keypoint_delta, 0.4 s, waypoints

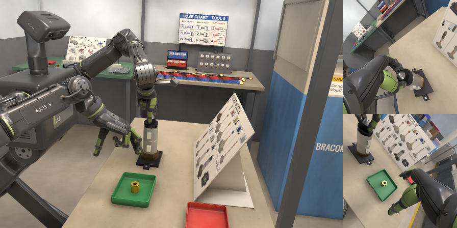R -139 396 727, 0 100 0, 96 0 29, 96, tips 15 -12 123, 24 105 124, 6 106 125, -10 40 66, -21 39 59. L -58 388 992, 0 100 0, -3 0 -100, 27, tips 15 -25 124, 25 -68 126, 6 -66 125, -10 -43 56, -22 -42 51. Base. Camera 572, 2 35 94, 100 -6 0

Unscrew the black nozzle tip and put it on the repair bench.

R501500501500500500500501500t500500500i500500500m499500500r500500500l500500500 L502501500506500517494499485t507470490i497518494m499513495r500500500l500500500 B500500500
